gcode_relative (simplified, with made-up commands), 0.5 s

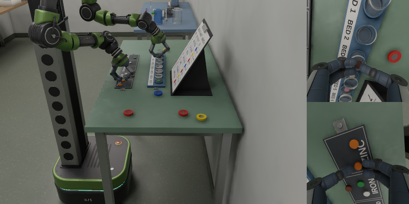R 263 -90 11, 6 -1 -100, -98 21 -6, 18, tips 0 -18 129, 12 17 131, -12 17 131. L 453 149 59, 6 1 -100, 98 20 6, 5, tips 0 12 129, 12 -10 130, -12 -10 130. Base. Camera 500 -1462 655, -5 87 -49, 100 4 -2

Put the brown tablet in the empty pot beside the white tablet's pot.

T1 G91 G1 X0.1 Y-0.6 Z-1.5 A0.0 B0.0 C0.0 S7.0
T1 M100 (thumb) 0.0 5.0 0.3
T1 M100 (index) 0.0 -5.0 -0.5
T1 M100 (middle) 0.0 -5.0 -0.5
T2 G91 G1 X-0.6 Y0.1 Z-1.5 A0.0 B0.0 C0.0 S5.7
T2 M100 (thumb) 0.0 5.3 2.4
T2 M100 (index) 0.0 -4.2 1.4
T2 M100 (middle) 0.0 -4.5 1.5
